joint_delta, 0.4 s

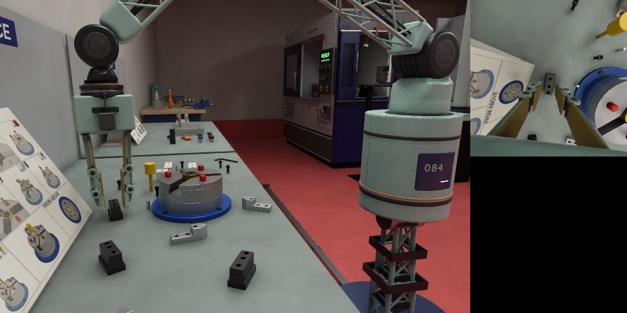R joints 78 59 74 0 47 85, 232 -932 50, 0 0 -100, -29 96 0, 39. Torso joints 219. Camera 977 -755 307, -96 15 -22, 15 99 -1

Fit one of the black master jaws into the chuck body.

R500501500500499500473
